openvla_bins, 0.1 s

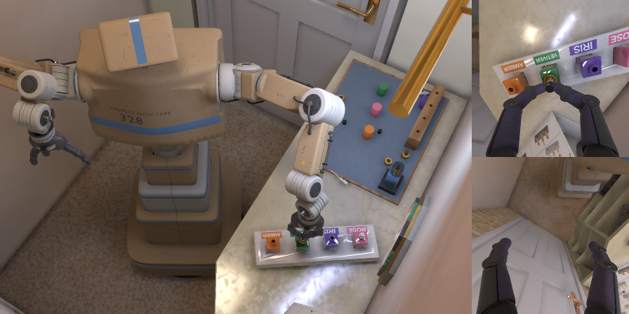R -479 11 1551, 2 47 88, 100 0 -2, 126, tips 0 -74 146, 0 74 147. L 203 232 1692, 2 48 88, 99 14 -9, 8, tips 0 12 145, 0 -13 146. Base. Camera 2571, -2 -47 -88

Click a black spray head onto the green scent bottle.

128 128 128 128 128 128 255 128 128 128 128 128 128 128 129 129 128 128 128 0 128 128 128 128 128 128 128 128 128
